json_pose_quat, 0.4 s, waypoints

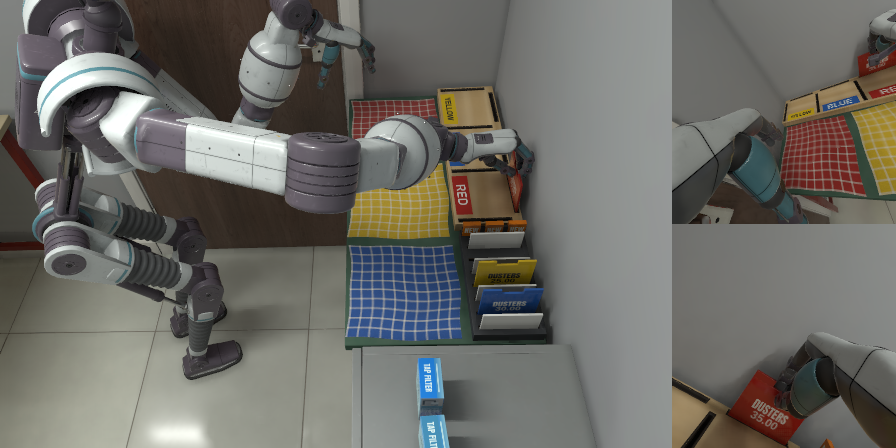R 900 -456 117, 50 -24 -83, 75 -36 56, 2, tips 22 45 154, 30 66 155, 6 67 155. L 654 -28 202, 0 0 -100, -100 0 0, 119, tips 21 14 152, 30 -130 154, 6 -130 154. Base. Camera 192 -1179 1125, 20 59 -78, 91 -41 -8
{"right": {"position": [0.900, -0.456, 0.117], "rotation": [0.247, 0.811, 0.508, 0.154], "gripper": 0.002, "thumb": [0.022, 0.045, 0.154], "index": [0.030, 0.066, 0.155], "middle": [0.006, 0.067, 0.155]}, "left": {"position": [0.654, -0.028, 0.202], "rotation": [0.000, 0.707, -0.707, 0.000], "gripper": 0.119, "thumb": [0.021, 0.014, 0.152], "index": [0.030, -0.130, 0.154], "middle": [0.006, -0.130, 0.154]}, "base": [0.000, 0.000, 0.000]}

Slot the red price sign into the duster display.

{"right": {"position": [0.901, -0.456, 0.111], "rotation": [0.248, 0.810, 0.508, 0.155], "gripper": 0.000, "thumb": [0.024, 0.057, 0.150], "index": [0.029, 0.055, 0.151], "middle": [0.006, 0.063, 0.152]}}
